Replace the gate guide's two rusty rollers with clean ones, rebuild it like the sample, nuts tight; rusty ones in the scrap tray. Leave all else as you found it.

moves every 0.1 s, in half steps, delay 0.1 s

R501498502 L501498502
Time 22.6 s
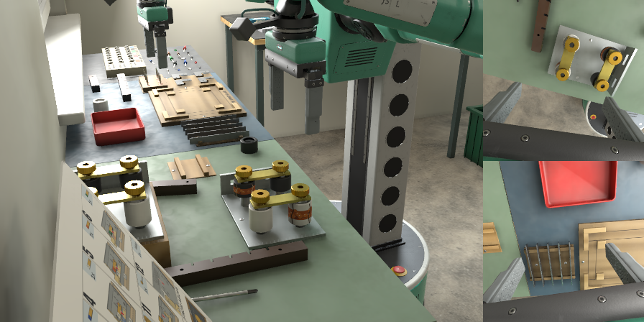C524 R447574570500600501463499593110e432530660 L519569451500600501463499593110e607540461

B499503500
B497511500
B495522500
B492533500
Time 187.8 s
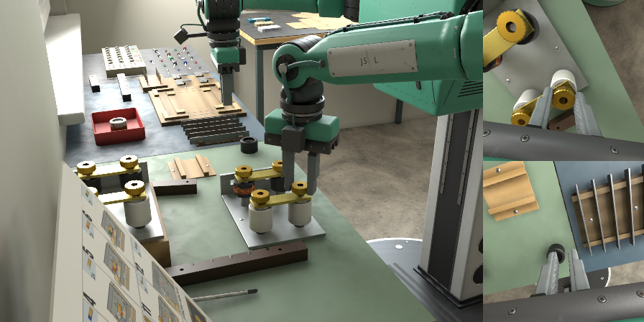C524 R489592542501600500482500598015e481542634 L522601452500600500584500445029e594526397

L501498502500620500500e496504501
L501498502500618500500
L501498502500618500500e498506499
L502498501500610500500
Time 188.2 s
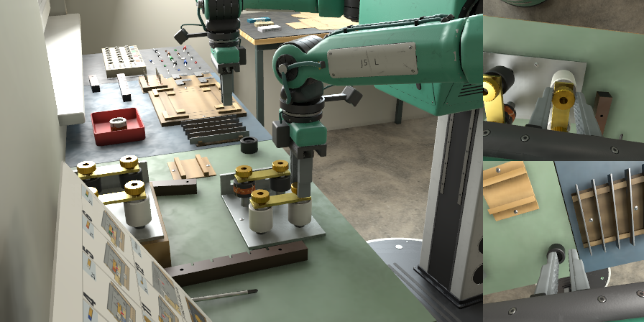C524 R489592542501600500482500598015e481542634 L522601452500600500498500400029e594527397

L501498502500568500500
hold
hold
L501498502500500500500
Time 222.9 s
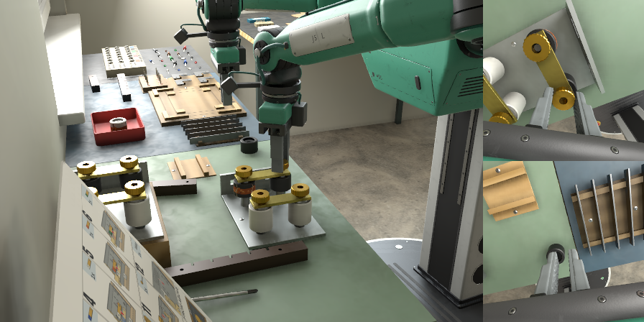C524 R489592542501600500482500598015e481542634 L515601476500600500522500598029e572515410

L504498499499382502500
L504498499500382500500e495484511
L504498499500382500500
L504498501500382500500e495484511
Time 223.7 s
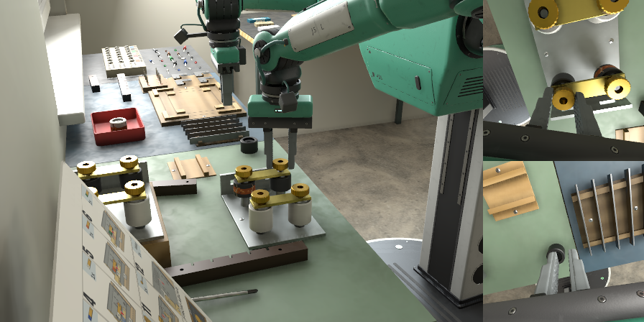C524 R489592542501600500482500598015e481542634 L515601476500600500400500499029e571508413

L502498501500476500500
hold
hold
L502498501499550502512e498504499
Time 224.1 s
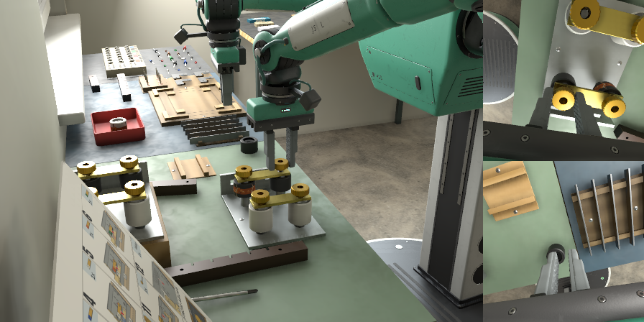C524 R489592542501600500482500598015e481542634 L515601476500600500405500469029e571507414

L502498501500600500500
L502498501500618500500e501520490
L502500499500616500500
L502498501500618500500e498522493
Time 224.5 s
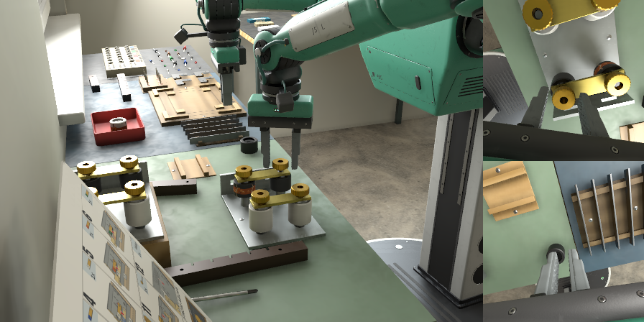C524 R489592542501600500482500598015e481542634 L515601476500600500404500528041e572509412

L502498501500618500500
L502500501498618499500e497516495
L502500501498618499500
L502498501498620499500e497516495
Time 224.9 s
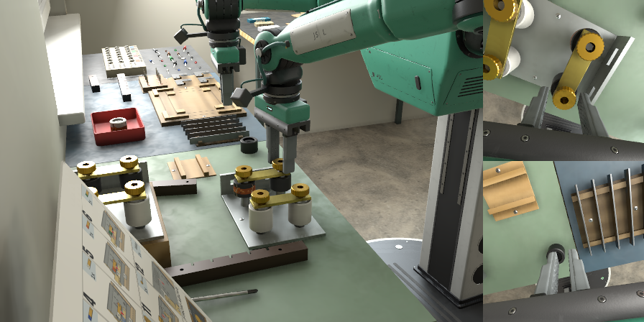C524 R489592542501600500482500598015e481542634 L515601476500600500461500592041e572513410

L500498500500618500500
L502498501500618500500e499514498
L502500501498618499500
L501498502498618499500e496510499
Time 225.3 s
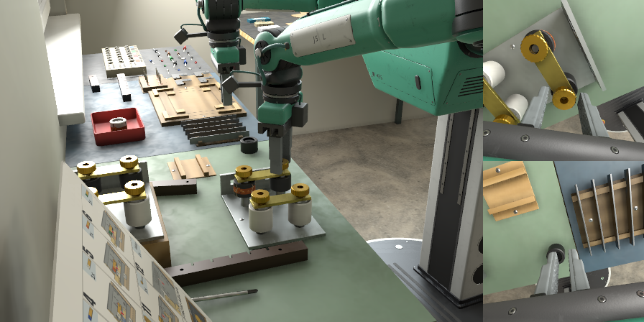C524 R489592542501600500482500598015e481542634 L515601475500600500548500587041e572516409

L502498501500616500500
L502498501500618500500e499514496
L502498501498618499500
L502498501498618499500e496512499
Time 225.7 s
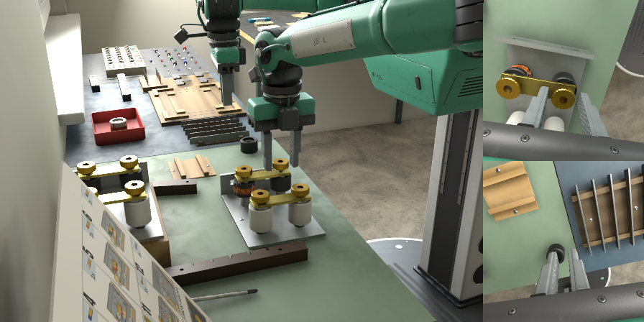C524 R489592542501600500482500598015e481542634 L515601476500600500599500517041e573519408

L502500501500618500500
L502498501500618500500e498510499
L502498501500618500500
L501498502500618500500e499512498
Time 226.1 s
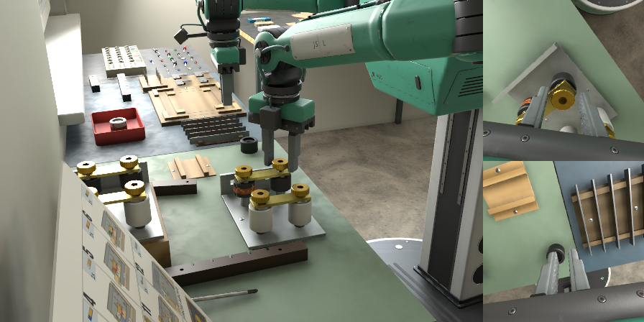C524 R489592542501600500482500598015e481542634 L515601475500600500575500433041e573522407

L502498501500616500500
L500498500498618499500e499506498
L500500500498610499500
L501498502500570500500
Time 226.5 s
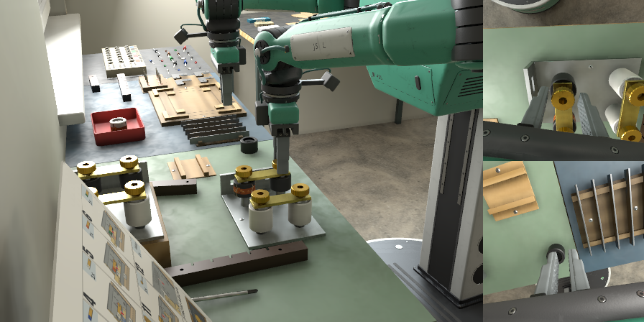C524 R489592542501600500482500598015e481542634 L515601475500600500495500400041e573524407

hold
hold
L502498501500500500500
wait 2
L502500501499450502481e500496500
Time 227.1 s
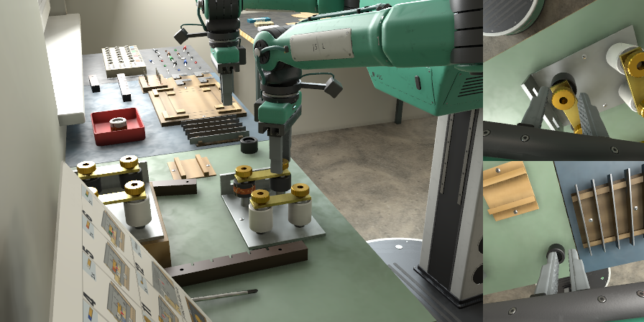C524 R489592542501600500482500598015e481542634 L515601476500600500465500407041e573525407

L502500501499400502500
L502498501500384500500e496488505
L500496500502382501500
L500496500500380500500e499488502
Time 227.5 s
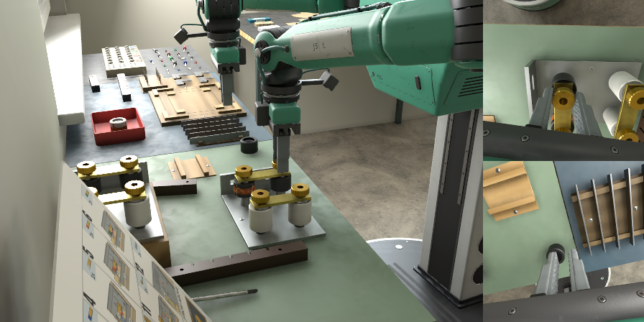C524 R489592542501600500482500598015e481542634 L515601476500600500522500403029e572523407

L500496500500380500492
L501498498499382502500e499490504
L502498499499382502500
L502498499500382500500e499488504
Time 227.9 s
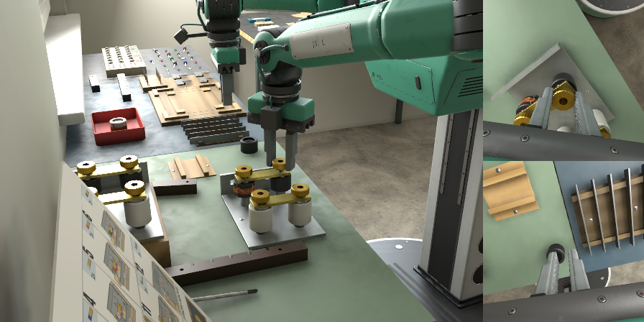C524 R489592542501600500482500598015e481542634 L515601476500600500590500457029e572521408

L502498499500380500500
L502498499499382502500e499488504
L502498499499382502500
L502498499500382500500e496488507
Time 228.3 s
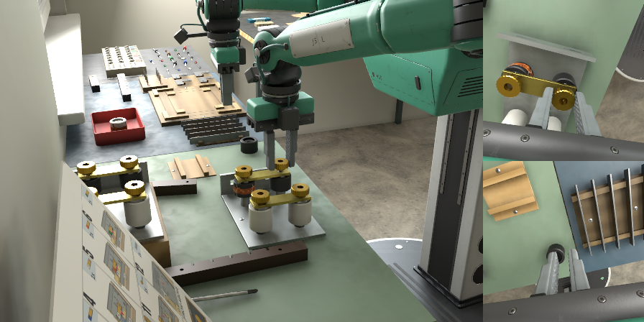C524 R489592542501600500482500598015e481542634 L515601476500600500590500544029e572518409

L502498499500380500500
L502498499500382500500e498486506
L504498499500384500500
L504498499500382500500e498484506
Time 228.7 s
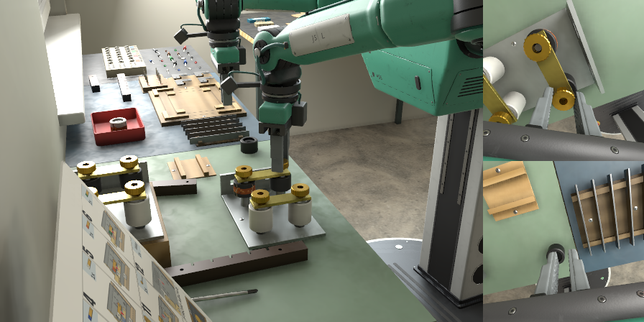C524 R489592542501600500482500598015e481542634 L515601476500600500522500598029e572515410

L504498499500380500500
L504498499499382502500e498484508
L504498499499382502500
L504498499502382501500e500484508
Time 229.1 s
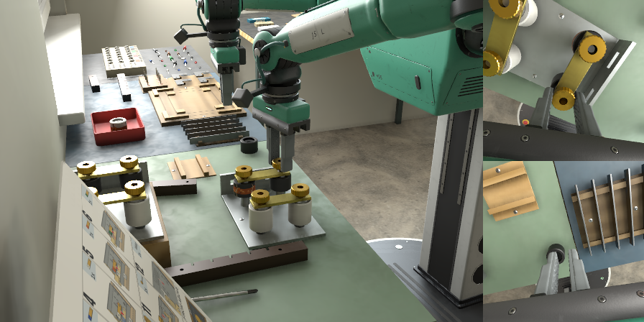C524 R489592542501600500482500598015e481542634 L515601476500600500437500578029e572512411

L504498501502382501500
L502498501500382500500
L502498501499390502500e495484511
L502498501499430502500
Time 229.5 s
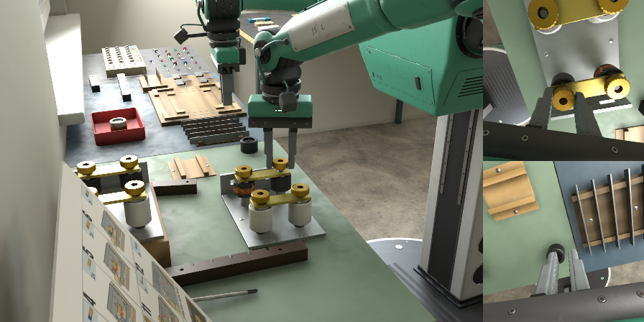C524 R489592542501600500482500598015e481542634 L515601476500600500400500500029e572509413

L502498501500476500500
hold
hold
L502498501500548500512e499506498
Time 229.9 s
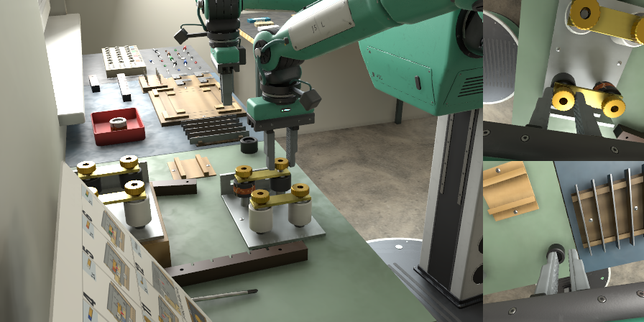C524 R489592542501600500482500598015e481542634 L515601476500600500405500469029e572507413

L502498501500598500500
L502498501500616500500e498520493
L502498499500616500500
L502498501500616500500
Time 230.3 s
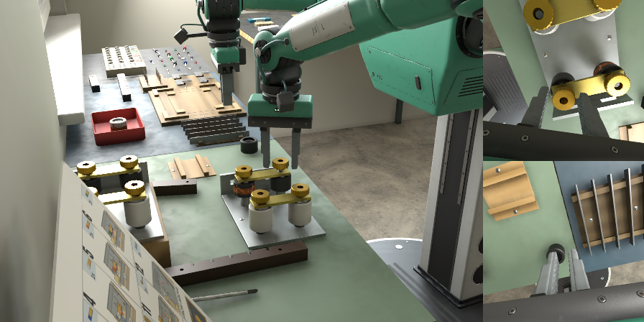C524 R489592542501600500482500598015e481542634 L515601476500600500404500527041e572509412

L502498501498616499500e498518493
L502498501498618499500
L501498502500618500500e500514494
L502500501500618500500
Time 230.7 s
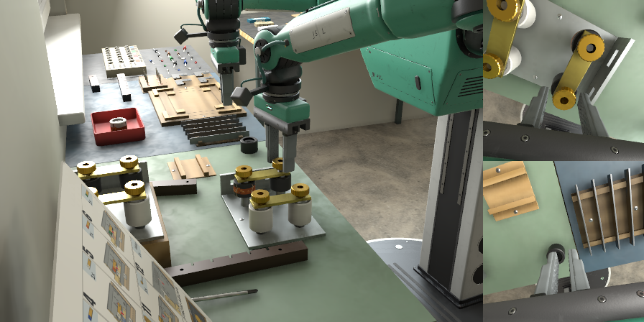C524 R489592542501600500482500598015e481542634 L515600476500600500459500591041e572513410

L502498501500616500500e499514496
L502498501498616499500
L502498501498616499500e497514497
L502498501500616500500
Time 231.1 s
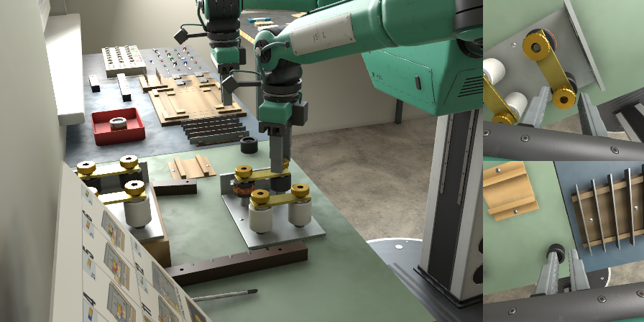C524 R489592542501600500482500598015e481542634 L515601476500600500546500589041e572516409

L502498501500616500500e499512498
L502498501498616499500
L502498501498616499500e496512499
L502498501500614500500
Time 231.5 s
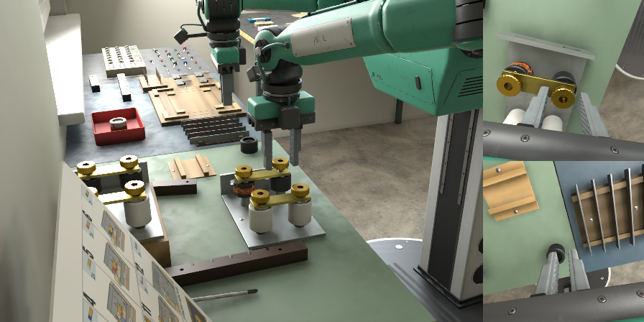C524 R489592542501600500482500598015e481542634 L515600476500600500598500520041e573519408

L500498500500618500500e499512498
L502500501500616500500
L501498502500618500500e499512498
L502498501500618500500
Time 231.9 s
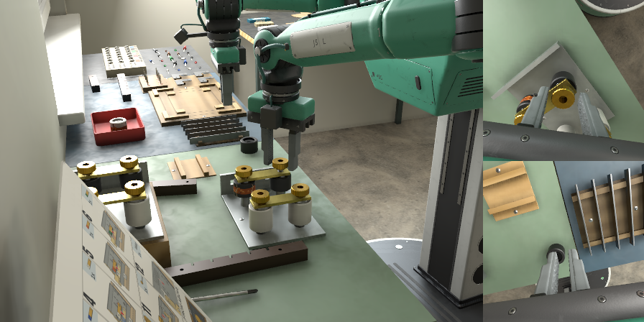C524 R489592542501600500482500598015e481542634 L515601475500600500571500430041e573522407

L502498501500618500500e498508499
L502498501500616500500
L501498502499608502500e498506499
L502500501499568502500
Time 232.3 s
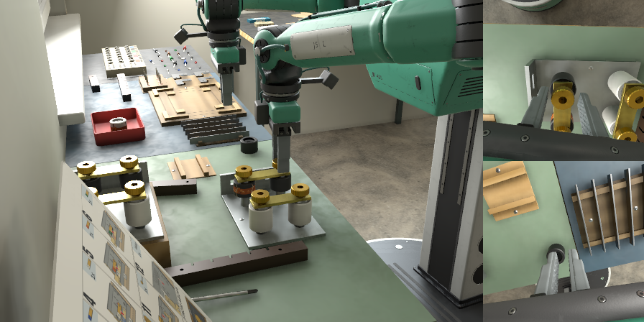C524 R489592542501600500482500598015e481542634 L515600476500600500501500400041e573524407

hold
hold
L502498501500500500500
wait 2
L502498501500450500481
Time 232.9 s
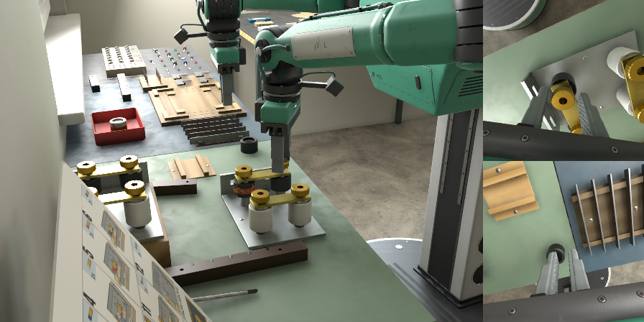C524 R489592542501600500482500598015e481542634 L515600475499600500471500404041e573524406

L500498500500400500500e494494506
L500498500500386500500
L500498500500384500500e496490505
L500498500500384500500
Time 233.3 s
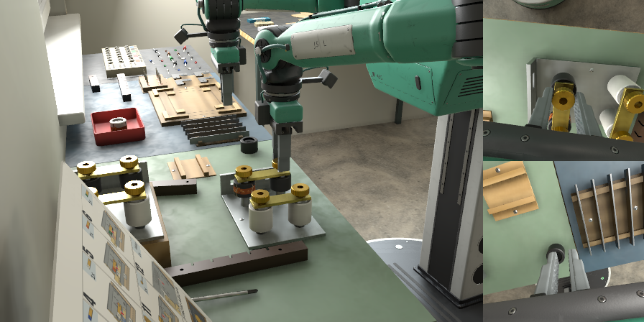C524 R489592542501600500482500598015e481542634 L515600476500600500529500404029e573523407

L501498498500382500500e496490505
L501498498500382500490
L501498498499382502500e499488504
L501498498499384502500
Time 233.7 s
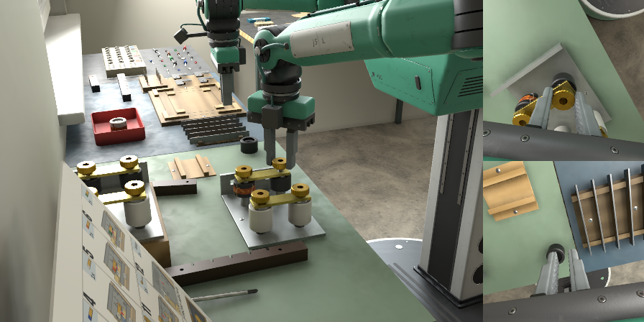C524 R489592542501600500482500598015e481542634 L515600476500600500592500462029e572521408

L503498497500382500500e499488504
L503498497500382500500
L503498497499382502500e498486506
L503498497499382502500
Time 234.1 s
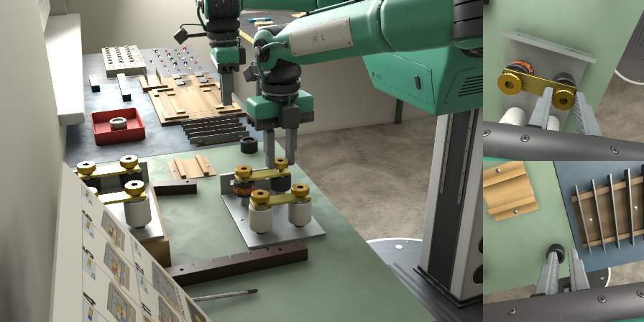C524 R489592542501600500482500598015e481542634 L515600476500600500588500547029e572518408

L505498497500382500500e498486508
L505498497500384500500
L504498499500384500500
L504498499500382500500e498484506
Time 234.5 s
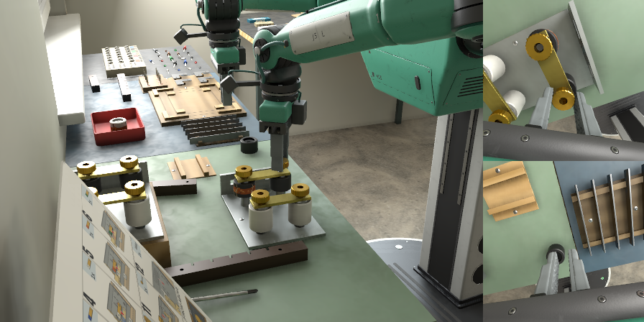C524 R489592542501600500482500598015e481542634 L515600476500600500519500598029e572515409

L504498499500384500500
L504498499500384500500e498482508
L504498499500382500500
L504496499500382500500e497482510
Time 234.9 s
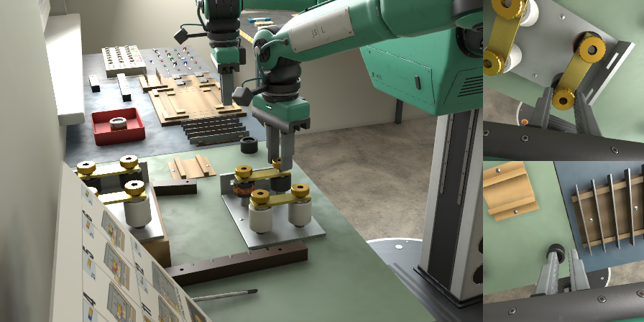C524 R489592542501600500482500598015e481542634 L515600476500600500436500577029e572512411

L504494501500382500500
L504494501499382502500e499478510
L504492501499392502500
L502496501500434500500
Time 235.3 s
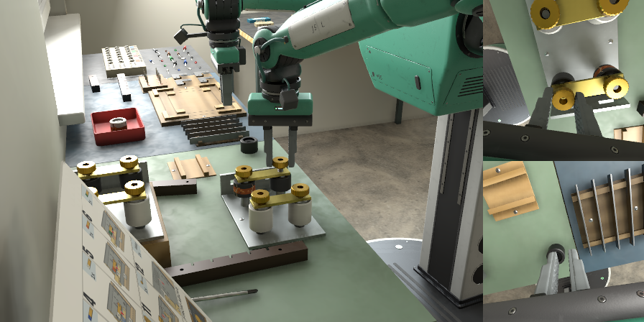C524 R489592542501600500482500598015e481542634 L515600476500600500400500498029e572507413

L500498500500476500500
hold
hold
L502482501
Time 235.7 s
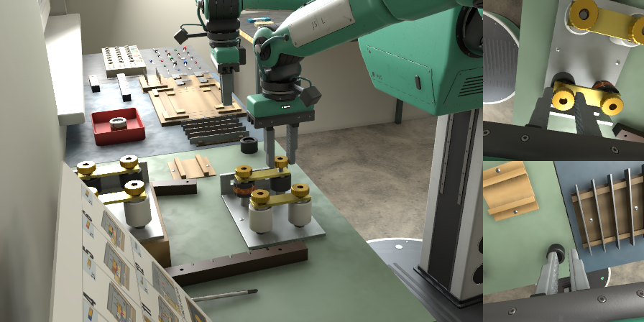C524 R489592542501600500482500598015e481542634 L515599476500600500405500469029e572506414

L502466501500506500500
L502468499500542500500e509496497
L503478497500582500500e509506492
L505482491500600500500e510514488
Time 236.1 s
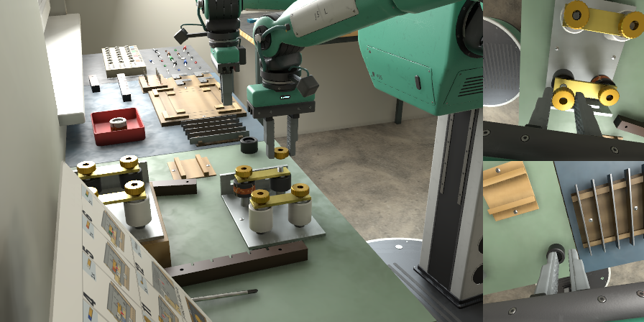C524 R489592542501600500482500598015e481542634 L515595475500600500402500482029e574504413

L504484487500602500500e514518483
L505488483500602500500e514520483
L506492481500600500500e514522483
L508496480498602499500e514522483
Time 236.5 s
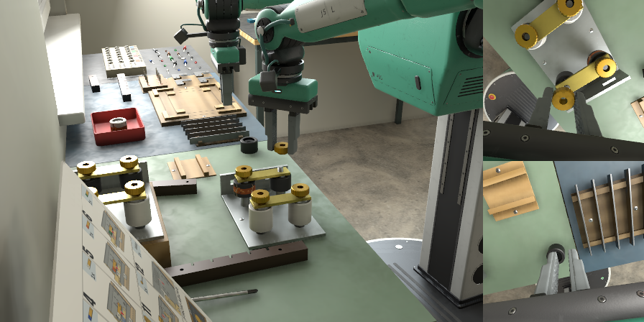C524 R489592542501600500482500598015e481542634 L516591473499600500417499556029e577508410

L508498480498602499500e513522485
L506500479499604498500e513522485
L506500479501602498500e512522487
L506504481500602500500e512522487
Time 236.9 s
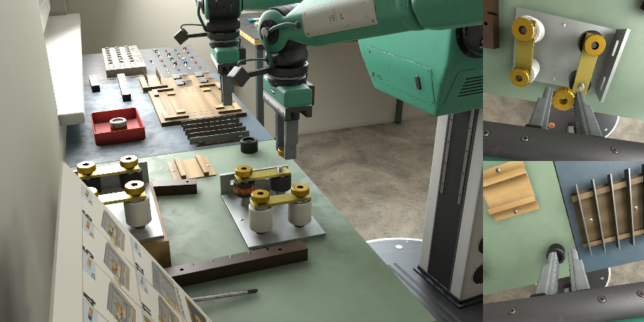C524 R489592542501600500482500598015e481542634 L517591468500600500480500598029e581512406

L505510483500602500500e510522486
L504516489498604499500e504524489
L502522492498594501500e498524493
L502550499500558500500e491528495
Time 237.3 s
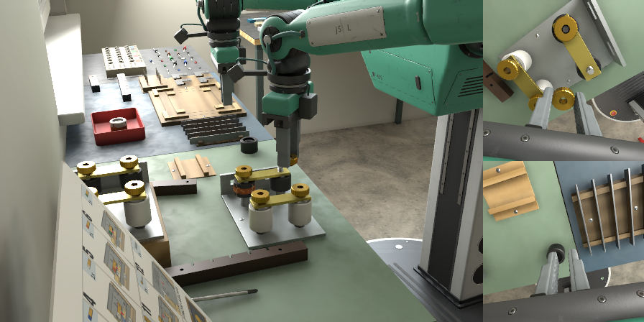C524 R489592542501600500482500598015e481542634 L518594464500600500555500583029e584517403

L502576501500522500500e482536499
L500582500e479538500
L502572501e480532502
L501550502
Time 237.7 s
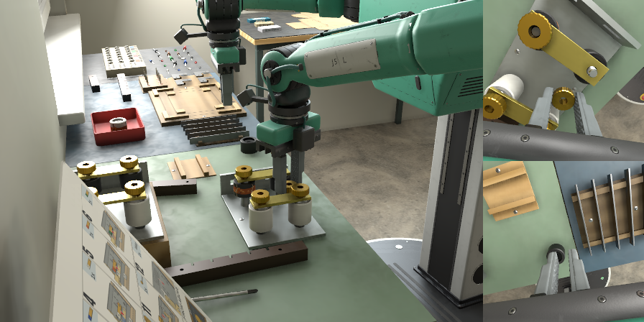C524 R489592542501600500482500598015e481542634 L518608463500600500575500566029e581524402

L502528501
L502510501
hold
hold
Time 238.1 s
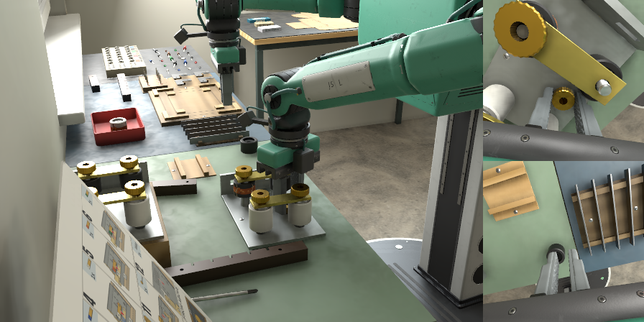C524 R489592542501600500482500598015e481542634 L518616463500600500575500566029e579528402

hold
L502498501500500500511
hold
hold
hold
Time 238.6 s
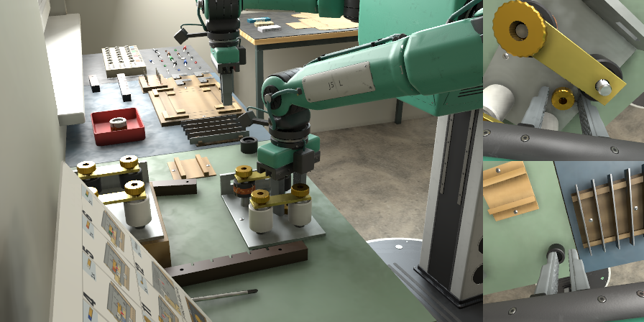C524 R489592542501600500482500598015e481542634 L518616463500600500575500566040e579528402

L501480502
L501450502
L502422501
L502404501e518458501
